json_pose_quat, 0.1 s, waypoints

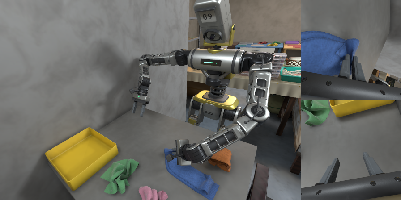R 436 -311 136, 50 4 -86, 7 -100 0, 60. L 485 9 44, -30 -69 -66, -54 -45 72, 7. Base. Camera 943 330 637, -63 -63 -45, -68 73 -8
{"right": {"position": [0.436, -0.311, 0.136], "rotation": [0.009, -0.965, -0.034, -0.260], "gripper": 0.060}, "left": {"position": [0.485, 0.009, 0.044], "rotation": [0.414, 0.850, -0.324, -0.018], "gripper": 0.007}, "base": [0.000, 0.000, 0.000]}

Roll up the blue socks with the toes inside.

{"right": {"rotation": [0.008, -0.965, -0.028, -0.260]}, "left": {"position": [0.485, 0.009, 0.042], "rotation": [0.415, 0.850, -0.324, -0.018]}}
